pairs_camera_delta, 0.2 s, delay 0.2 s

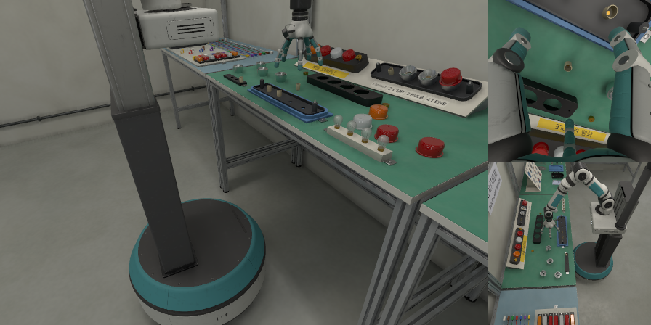R 216 -404 1088, 6 84 53, 7 -54 84, 158, tips 0 -89 147, 85 -28 147, 53 72 147, -52 72 147, -85 -28 147. Base. Camera 1167, -6 -84 -53

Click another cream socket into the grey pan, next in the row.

position x=+3 y=+6 z=+5 rotation rx=+0.0 ry=+0.8 rz=+0.6 grip=-11 thumb thumb_x=+0 thumb_y=+13 thumb_z=+0 index index_x=-6 index_y=+2 index_z=+0 middle middle_x=-3 middle_y=-5 middle_z=+0 ring ring_x=+4 ring_y=-5 ring_z=+0 little little_x=+5 little_y=+2 little_z=+0 | base forward=+0 left=+0 turn_left=+0.0
